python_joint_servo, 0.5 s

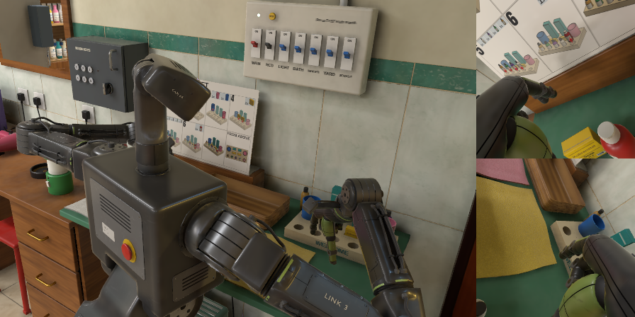R joints 41 61 -22 131 89 -82 -4, 362 -196 989, 3 1 -100, 50 87 3, 72, tips 15 -12 123, 15 105 123, 7 43 74, -10 40 66, -21 39 59. L joints 87 107 -94 126 41 -56 67, 385 517 949, 21 13 -97, -83 -50 -24, 96, tips 15 12 123, 24 -105 125, 6 -106 125, -10 -40 66, -21 -39 60. Torso joints 383. Base. Camera -384 -651 1559, 65 66 -39, 72 -69 4
right.servo_j([0.711, 1.070, -0.378, 2.284, 1.559, -1.436, -0.077])
right.gripper.move(0.072)
right.move_thumb(0.015, -0.012, 0.123)
right.move_index(0.015, 0.105, 0.123)
right.move_middle(0.007, 0.043, 0.074)
right.move_ring(-0.010, 0.040, 0.066)
right.move_little(-0.021, 0.039, 0.059)
left.servo_j([1.519, 1.864, -1.632, 2.193, 0.715, -0.975, 1.165])
left.gripper.move(0.096)
left.move_thumb(0.015, 0.012, 0.123)
left.move_index(0.024, -0.105, 0.125)
left.move_middle(0.006, -0.106, 0.125)
left.move_ring(-0.010, -0.040, 0.066)
left.move_little(-0.021, -0.039, 0.060)
torso.move(0.383)
base.move(0.000, 0.000, 0.000)

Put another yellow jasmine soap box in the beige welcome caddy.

right.servo_j([0.460, 1.259, -0.213, 2.415, 1.773, -1.335, -0.313])
right.move_thumb(0.015, -0.013, 0.123)
left.move_index(0.024, -0.106, 0.125)
left.move_middle(0.006, -0.107, 0.125)
left.move_little(-0.021, -0.039, 0.059)
